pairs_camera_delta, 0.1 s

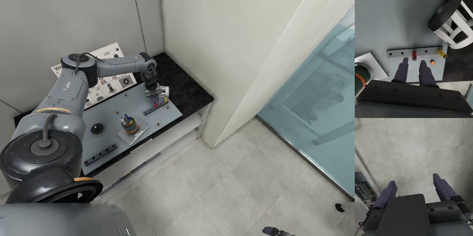R 414 523 606, 0 51 86, 58 70 -42, 94. L -147 -115 932, 0 52 86, 94 -30 18, 30. Base. Head 55 59. Camera 1625, 0 -51 -86

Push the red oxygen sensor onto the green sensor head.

R: position x=+0 y=+0 z=+0 | L: rotation rx=+0.1 ry=-0.1 rz=-0.2 | base forward=+0 left=+0 turn_left=+0.0
